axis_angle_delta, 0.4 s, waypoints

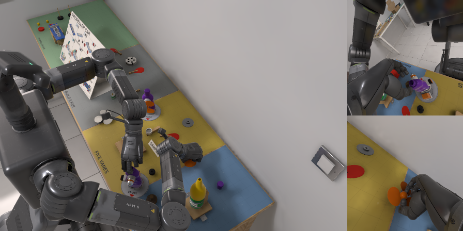R 524 -138 35, 8 -1 -100, 100 -5 8, 9, tips 18 28 107, 18 61 108, 6 44 67, -10 40 59, -21 39 54. L 258 -109 182, -1 0 -100, 59 80 -1, 37, tips 16 -21 124, 24 -73 125, 6 -73 125, -10 -41 66, -21 -39 59. Base. Camera 97 -693 1168, 33 55 -77, 86 -51 0

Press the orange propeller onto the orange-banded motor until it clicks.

right position: 0.0 0.1 1.4; rotation: -0.11 0.79 0.61 0.1; gripper: 0.0; thumb: 0.0 0.3 -0.3; index: 0.1 -0.8 -0.4; middle: 0.0 0.1 -0.5; ring: -0.1 0.2 -0.3; little: 0.0 0.1 -0.2
left position: 0.0 0.0 0.0; gripper: 3.7; thumb: 0.0 0.1 0.0; index: 0.0 0.1 0.0; middle: 0.0 0.0 0.0; ring: 0.0 0.0 0.0; little: 0.0 0.0 -0.1
base: 0.0 0.0 0.0
